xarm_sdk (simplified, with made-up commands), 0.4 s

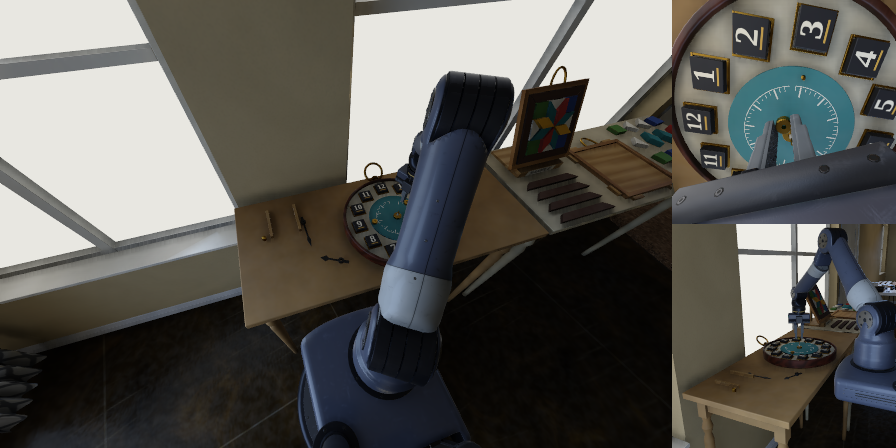R 471 -273 89, 0 1 -100, -90 -44 -1, 19. Base. Camera 10 130 734, 56 -18 -81, -30 -95 0
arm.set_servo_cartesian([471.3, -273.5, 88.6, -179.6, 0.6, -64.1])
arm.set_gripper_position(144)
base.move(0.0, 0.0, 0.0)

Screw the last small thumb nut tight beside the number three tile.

arm.set_servo_cartesian([455.0, -323.5, 69.0, -179.6, 0.4, -53.4])
arm.set_gripper_position(3)
base.move(0.0, -0.1, 0.0)
